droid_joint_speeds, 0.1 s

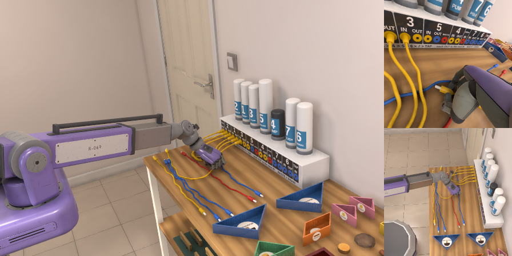R joints -20 75 158 -30 -54 89, 742 193 -4, 14 25 -96, 65 -75 -10, 0, tips 17 36 104, 19 59 103, 7 32 73, -8 28 67, -16 31 58. Torso joints 707. Base. Camera 105 -1066 767, 37 85 -38, 89 -44 -11

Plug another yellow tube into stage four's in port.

[0.00, 0.05, -0.008, 0.02, -0.04, -0.03, 1.00, 0.000, 0.000, 0.000, 0.000, 0.000, 0.000, 0.000, 0.000, 0.000, 0.000, 0.000, 0.000, 0.000, 0.000, 0.000, 0.000, 0.000, 0.000, 0.00]
